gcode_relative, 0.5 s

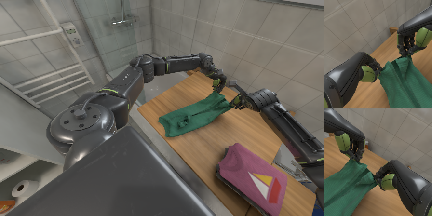R 613 63 861, 7 25 -97, 100 1 7, 0, tips 12 50 120, 21 54 125, 3 56 126, -12 49 121, -27 51 109. L 650 170 862, -4 -23 -97, -90 43 -6, 0, tips 16 -50 120, 21 -57 126, 4 -52 124, -13 -50 122, -27 -52 110. Base. Head 45 52. Camera 77 55 1328, 43 43 -79, 71 -71 0

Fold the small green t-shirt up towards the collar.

T1 G91 G1 X-23.3 Y9.2 Z23.2 A0.5 B-1.3 C-0.5 S0.0
T2 G91 G1 X-22.0 Y10.1 Z22.9 A-0.3 B-1.2 C1.0 S0.0
